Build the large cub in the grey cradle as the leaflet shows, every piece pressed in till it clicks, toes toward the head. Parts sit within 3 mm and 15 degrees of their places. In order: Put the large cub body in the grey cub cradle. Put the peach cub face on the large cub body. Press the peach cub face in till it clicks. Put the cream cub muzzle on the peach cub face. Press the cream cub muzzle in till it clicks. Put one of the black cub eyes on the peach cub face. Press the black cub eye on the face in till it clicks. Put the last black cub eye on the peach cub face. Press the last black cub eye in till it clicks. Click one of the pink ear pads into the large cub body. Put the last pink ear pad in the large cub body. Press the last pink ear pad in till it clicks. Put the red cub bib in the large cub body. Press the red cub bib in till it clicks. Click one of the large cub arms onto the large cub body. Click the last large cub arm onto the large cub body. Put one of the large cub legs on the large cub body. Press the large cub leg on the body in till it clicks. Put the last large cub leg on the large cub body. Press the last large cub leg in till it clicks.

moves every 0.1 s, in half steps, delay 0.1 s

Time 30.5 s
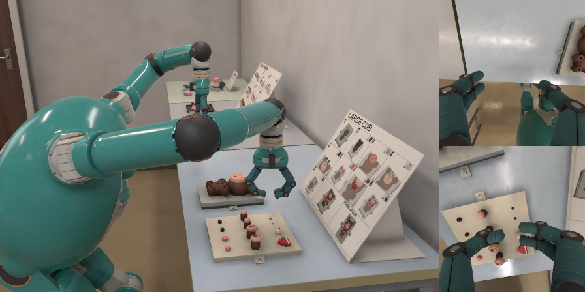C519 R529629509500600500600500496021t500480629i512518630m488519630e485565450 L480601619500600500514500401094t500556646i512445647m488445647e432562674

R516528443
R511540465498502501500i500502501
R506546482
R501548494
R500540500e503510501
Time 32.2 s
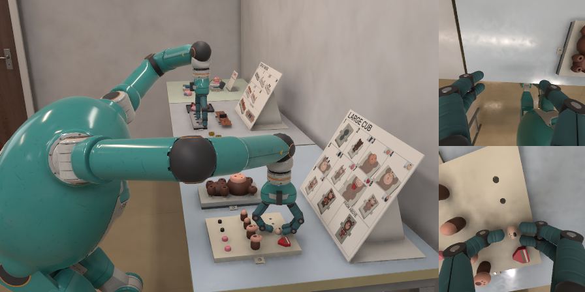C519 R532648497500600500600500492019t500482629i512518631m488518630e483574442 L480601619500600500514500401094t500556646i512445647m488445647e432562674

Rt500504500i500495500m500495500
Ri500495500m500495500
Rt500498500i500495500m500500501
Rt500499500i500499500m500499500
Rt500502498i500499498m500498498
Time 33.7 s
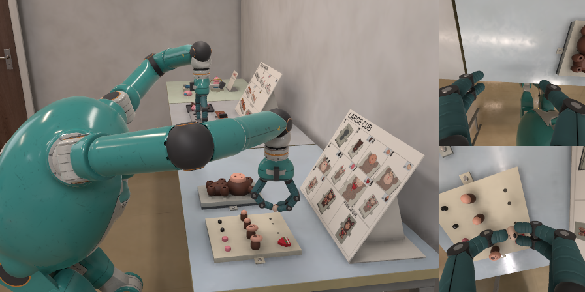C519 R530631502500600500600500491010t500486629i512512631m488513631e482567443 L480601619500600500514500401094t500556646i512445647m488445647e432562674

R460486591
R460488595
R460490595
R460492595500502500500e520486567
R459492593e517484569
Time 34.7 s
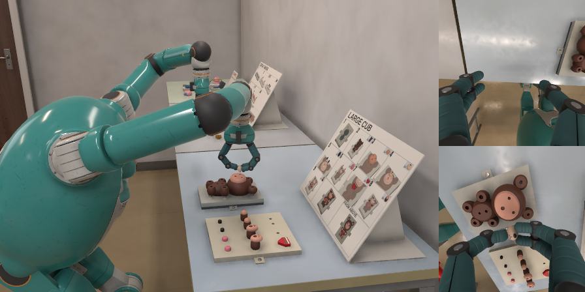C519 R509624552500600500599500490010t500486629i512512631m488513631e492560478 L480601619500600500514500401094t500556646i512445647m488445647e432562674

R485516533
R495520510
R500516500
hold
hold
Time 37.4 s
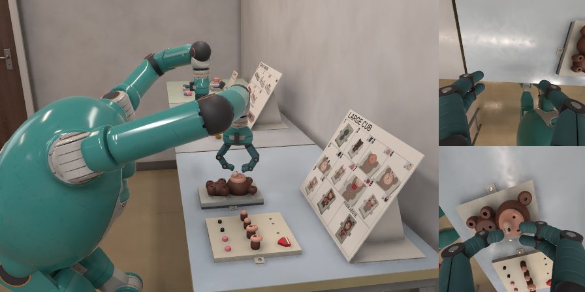C519 R510628558500600500599500489022t500480629i512519631m488519631e493563485 L480601619500600500514500401094t500556646i512445647m488445647e432562674

R502518499
R497520499
R499524498
R502528499499500498500t500498504e501504502
R502528499
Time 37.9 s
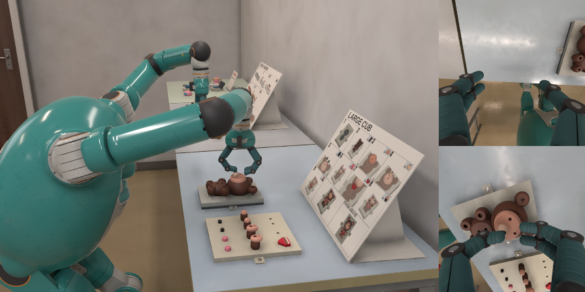C519 R510631558499600500599501489021t500482625i512519631m488519631e493564485 L479601619500600500514500401094t500556646i512445647m488445647e432562674

Rt500497507
Rt500496508
Rt500494509
R506520499t500498508i500497500m500497500
R505502497t500496505i500499499m500498499
R503482493499498498500t500499503i500497498m500497498
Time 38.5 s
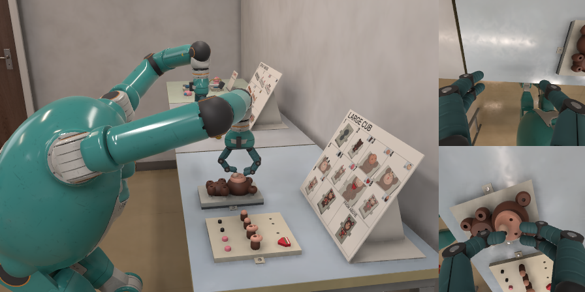C519 R510631558500600501599500489020t500482625i512519631m488519631e493564485 L479601619500600500514500401094t500556646i512445647m488445647e432562674

R495472477499486498500t500503500i500495498m500495498
R486466459500476500500t500505498i500495498m500495498
R483482445500470500500t500505498i500496499m500495499
R481500439500466500500t500499502i500502502m500502502
R480508437500464500500m500504502e489496436
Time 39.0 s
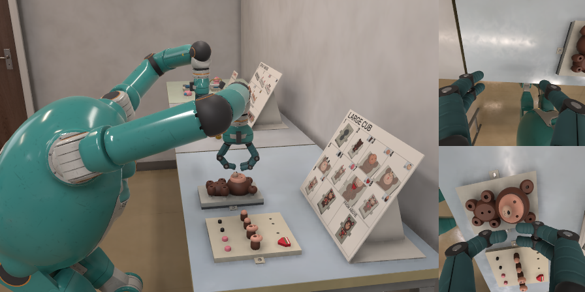C519 R508625550500600500600500505011t500485627i512513628m488513629e492562477 L480601619500600500514500401094t500556646i512445647m488445647e432562674

R480508437499462498500e487500437
R480506437497462499500e486502438
R480508437498464501500
R480508437498464501500
R480508437500464500500
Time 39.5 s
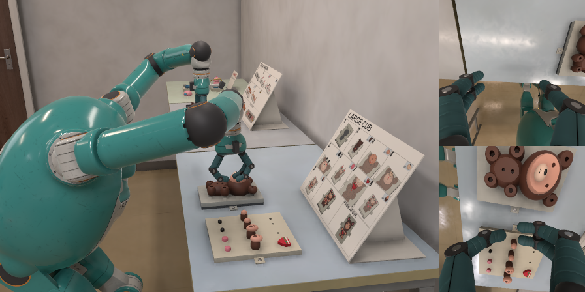C519 R503627533501600500592499539016t500483629i512516631m488516630e488562459 L480601619500600500514500401094t500556646i512445647m488445647e432561674

R480508437500464500500
R480508437498464501500
R480512442498468501500
R484516451498472501500
R489530467498480501500
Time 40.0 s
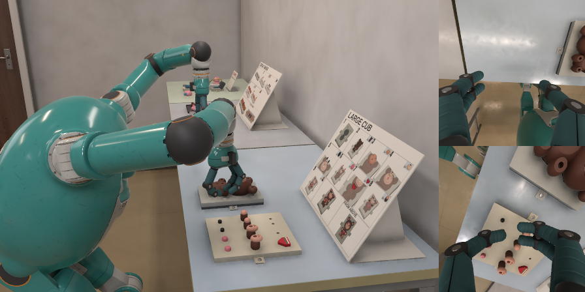C519 R497629516500600500574500567016t500483629i512516631m488517630e481565443 L480601619500600500514500401094t500556646i512445647m488445647e432561674

R493544481500488500500
R499552491e500518493
R501550497e506518501
R501540502e507514503
R500530500
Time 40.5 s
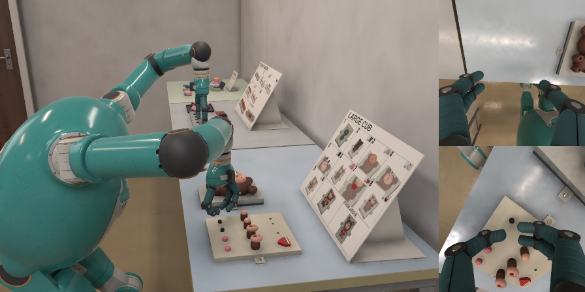C519 R495640511500600500567500574016t500483629i512516631m488517630e480570438 L480601619500600500514500401094t500556646i512445647m488445647e432562674

R500516500
R500506500
hold
hold
hold
R500512500
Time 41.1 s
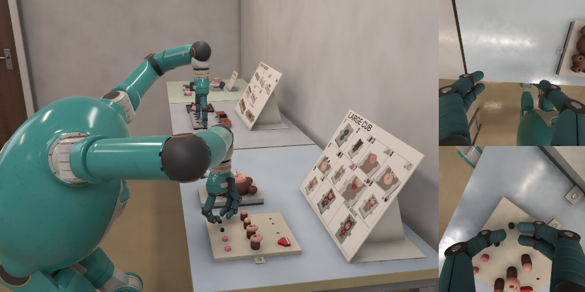C519 R495645511500600500567500574016t500483629i512516631m488517630e480571439 L480601619500600500514500401094t500556646i512445647m488445647e432562674

R497522499t500505500i500496500m500496500
R497518499t500506500i500495500m500495500
R500508500i500495500m500495500
Rt500504500i500495500m500495500
Rt500503500i500495500m500495500
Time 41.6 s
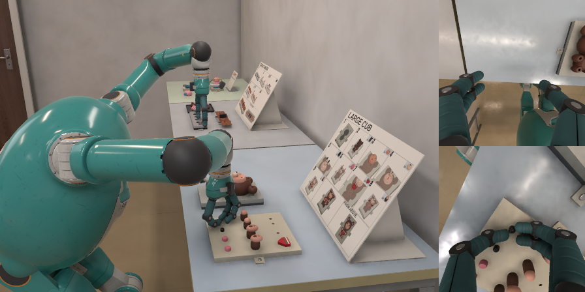C519 R495648511500600500567500574007t500488629i512512631m488513631e481573439 L480601619500600500514500401094t500556646i512445647m488445647e432562674

Rt500498500i500500499m500495500
Ri500500499m500495500
Rt500500499i500498499m500500499
Rt500503499i500497499m500500499
R500498500t500504499i500496499m500500499
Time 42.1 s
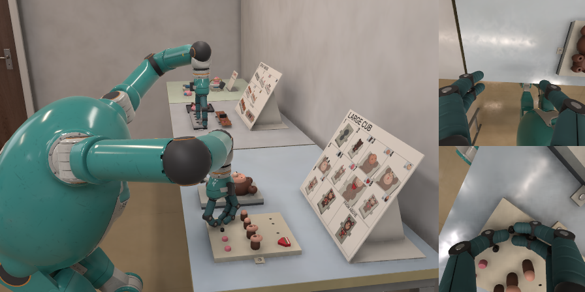C519 R495648511500600500567500574004t500488629i512511630m488506630e481573439 L480601619500600500514500401094t500556646i512445647m488445647e432562674

R500490500
R500478500
R500462500i500495498
R499446503m500499500
R506430517
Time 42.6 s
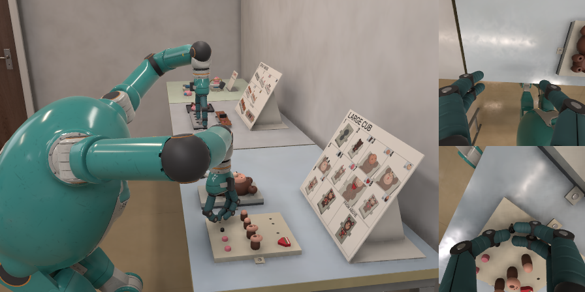C519 R495643511500600500567500574003t500489629i512511631m488507630e480571439 L480601619500600500514500401094t500556646i512445647m488445647e432562674

R513426537
R524444565498504501500e530470564
R534468585500506500500e540480584
R538482596500506500500e542492594
R538486599500506500500e536498597
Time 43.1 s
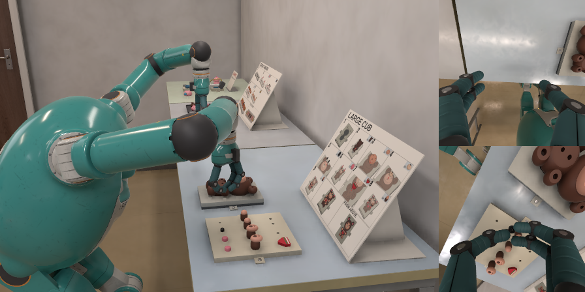C519 R500628524500600500569500573002t500489629i512511631m488506629e485564451 L480601619500600500514500401094t500556646i512445647m488445647e432561674

R536486597500506500500e528498595
R537486595e521500595
R533494583502504499500e515504585
R525502567502504499500e509506567
R516512537e504504537
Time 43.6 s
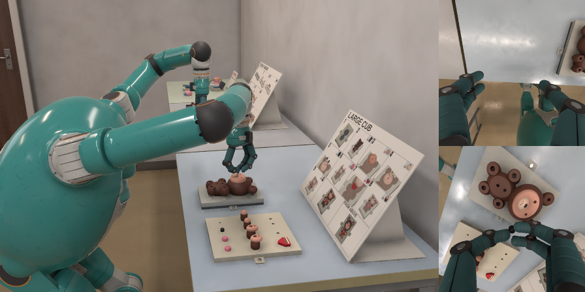C519 R511625551499600500573501569002t500489629i512511631m488506629e493564480 L480601619500600500514500401094t500556646i512445647m488445647e432562674

R506520513e504510514
R501516502
R500508500
hold
hold
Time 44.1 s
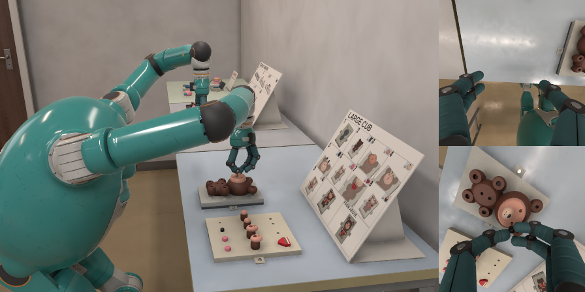C519 R512628554500600500573500568002t500489629i512511631m488506629e494566482 L480601619500600500514500401094t500556646i512445647m488445647e432562674

hold
R500508500
R502516499
R502518499
R500514500
R498510501
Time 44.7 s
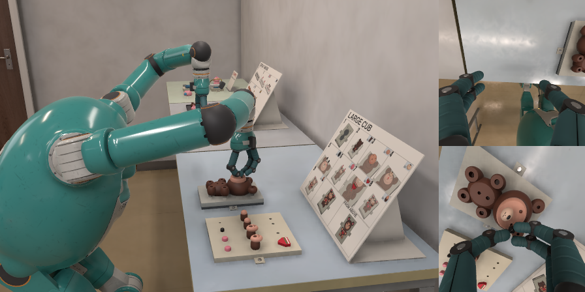C519 R513631554500600500573500568002t500489629i512511631m488506629e494567482 L480601619500600500514500401094t500556646i512445647m488445647e432562674

R498508501
R500506500
hold
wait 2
Rt500501499i500497499
R500502500t500499500i500499500
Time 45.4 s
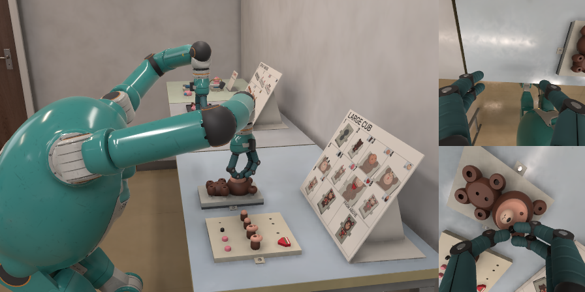C519 R512632554500600500573500568002t500489630i512511631m488506629e494568482 L480601619500600500514500401094t500556646i512445647m488445647e432562674

R500500500t500498500i500502500m500502500
R500496500t500497500i500504500m500503500
R503486505t500496500i500505500m500505500
R505478511t500495500i500505500m500508501
R509486518m500508501
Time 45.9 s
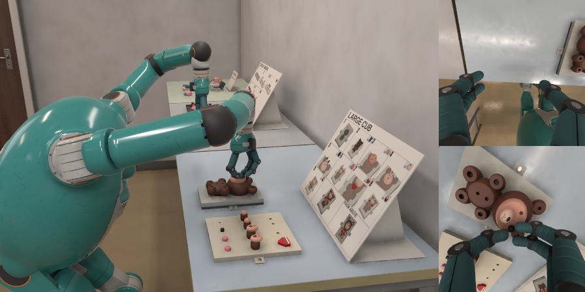C519 R513631555500600500573500568010t500485630i512514631m488509629e494567483 L480601619500600500514500401094t500556646i512445647m488445647e432562674

R510502520t500498500i500502499
R506516513
R501522502
R499524498 L500500500
R500530500
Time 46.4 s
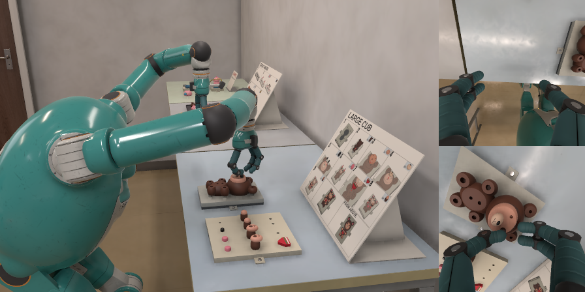C519 R514631558500600500573500569016t500483628i512517631m488516630e494569486 L480601619500600500514500401094t500556646i512445647m488445647e432562674

R503528501t500498504
Rt500497506
Rt500497507
Rt500496508
R503520501t500496508
R502502499t500496509e499494498
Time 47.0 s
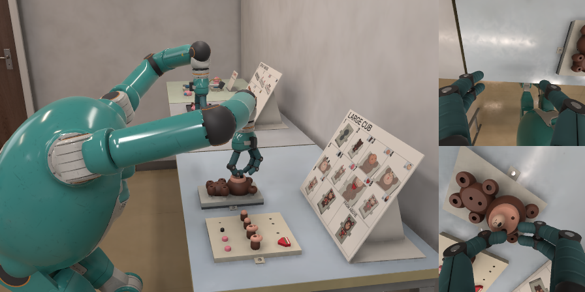C519 R514632558500600500573500569015t500484625i512517630m488516631e495569486 L479601619500600500514500401094t500556646i512445647m488445647e432562674

R501480494500496500500t500495509e496482493
R494466475500482500500t500495508e494478471
R485462453502464499500t500498502
R481478434502452499500t500502496
R478498427499446498500t500503495
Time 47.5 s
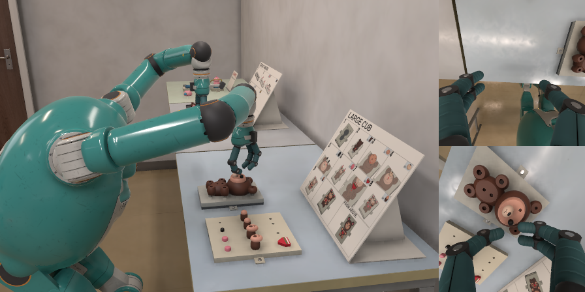C519 R512625551500600500559500581020t500479635i512517630m488516631e493565476 L480601619500600500514500401094t500556646i512445647m488445647e432562674

R479508424497442499500
R479508424498442501500t500501498e484506425
R477508425500442500500e480506425
R477508425500442500500e475504426
R477508425498442501500
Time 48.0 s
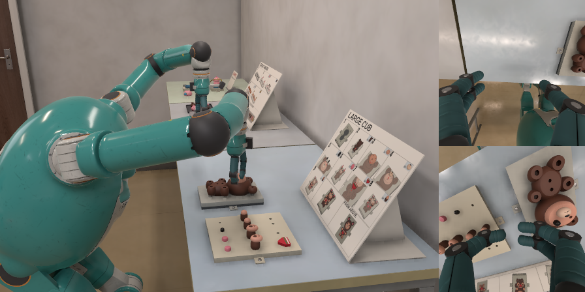C519 R506627533501600500514499599017t500482630i512517630m488516631e490567459 L480601619500600500514500401094t500556646i512445647m488445647e432562674

R477508425498442501500
R477508425498442501500
R477506425498442501500
R480510430498446501500
R483516438500454500500
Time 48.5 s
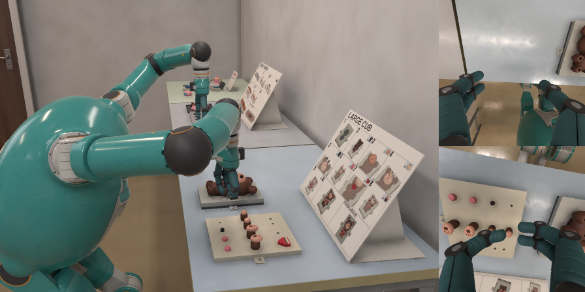C519 R500628512500600500461500592017t500483629i512517630m488516631e480569439 L480601619500600500514500401094t500556646i512445647m488445647e432561674

R487528456500466500500
R493542476497480499500
R496552490498490501500e498514492
R501552497
R502542499
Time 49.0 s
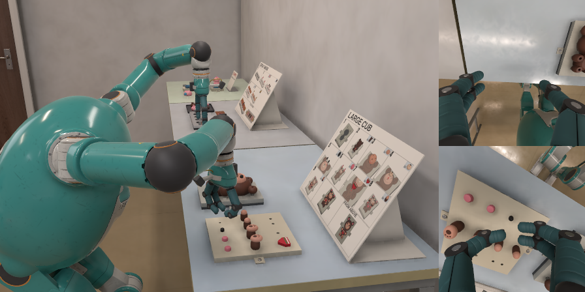C519 R497637502500600500437500578017t500483629i512517630m488516631e474573431 L480601619500600500514500401094t500556646i512445647m488445647e432562674

R500530500
R500518500
hold
hold
hold
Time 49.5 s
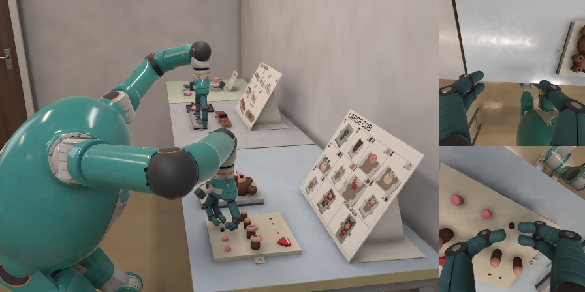C519 R497645502500600500437500578017t500483629i512517630m488516631e475576431 L480601619500600500514500401094t500556646i512445647m488445647e432562674

hold
R500512500
R500522500t500504500i500496500m500496500
R500518500t500505500i500495500m500495500
Rm500495500
R501502502t500504500i500495500m500495500
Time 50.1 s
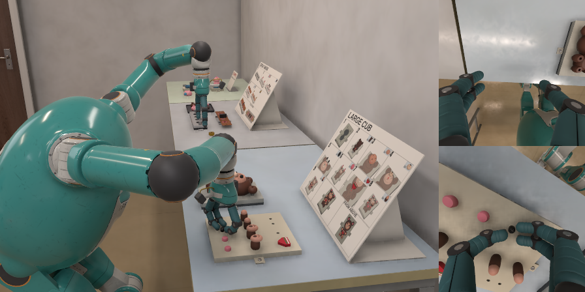C519 R497648502499600500437500578010t500486629i512513631m488513631e475577431 L480601619500600500514500401094t500556646i512445647m488445647e432562674

Rt500503500i500495500m500495500
R500500500t500503500i500495500m500495500
Rt500498500i500501500m500495500
Rt500500499i500499499m500500499
Rt500502498i500497498m500500499
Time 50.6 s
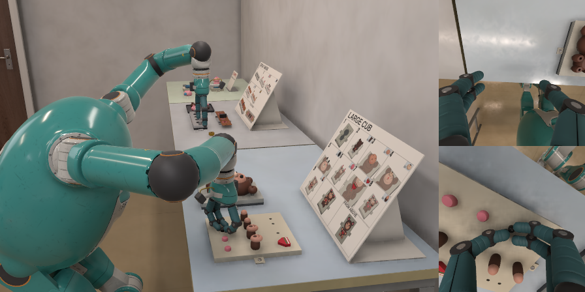C519 R497648502500600500437500578004t500488630i512510631m488506631e475577431 L480601619500600500514500401094t500556646i512445647m488445647e432562674

R500500500t500504498m500499499
R500490500i500496499
R500478500
R500466500
R499454503i500495498
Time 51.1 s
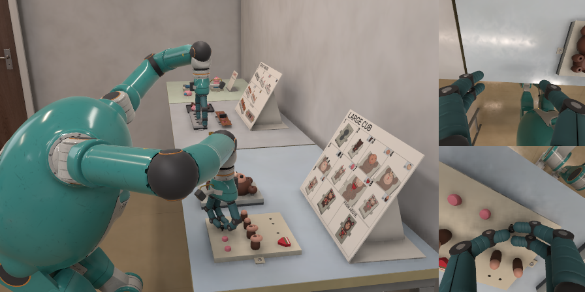C519 R497645502500600500437500578002t500489629i512510631m488505629e475577431 L480601619500600500514500401094t500556646i512445647m488445647e432562674

R503436512
R505426527e512468523
R512442558500502500500e533472550
R518468583e550484573
R523484594
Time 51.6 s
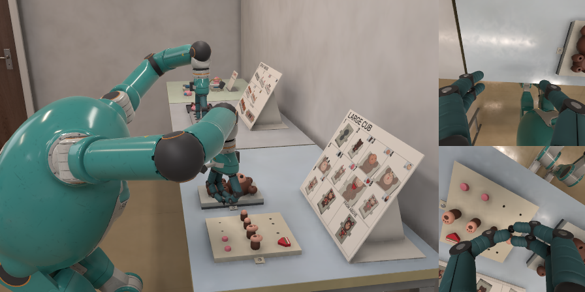C519 R499629511500600500438500578002t500489629i512510631m488505629e478570436 L480601619500600500514500401094t500556646i512445647m488445647e432562674

R522488597500502500500
R522490597
R522492597
R522490597502502499500e527494594
R522490597e519490592
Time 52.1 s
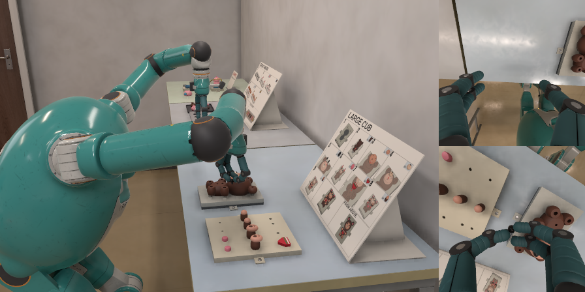C519 R505626537500600500438500579002t500489629i512510631m488505629e491570461 L480601619500600500514500401094t500556646i512445647m488445647e432562674

R522490597
R522494592
R519498580502502499500
R513506560
R507516534
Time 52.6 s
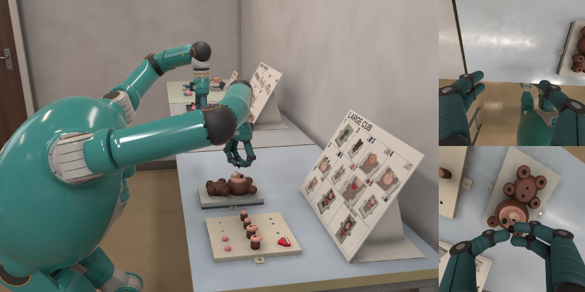C519 R511625562500600500440500580002t500489629i512510631m488505629e494570489 L480601619500600500514500401094t500556646i512445647m488445647e432562674

R502520511
R502514499
R502506499
R500502500
hold
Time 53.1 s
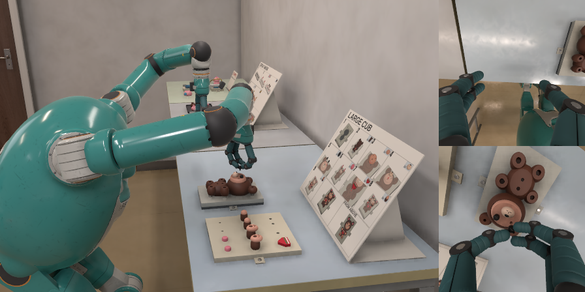C519 R512628564500600500440500580002t500489629i512510631m488505629e495571490 L480601619500600500514500401094t500556646i512445647m488445647e432562674

hold
hold
R500508500
R501514497t500503499i500495497
R501516497
R500512500
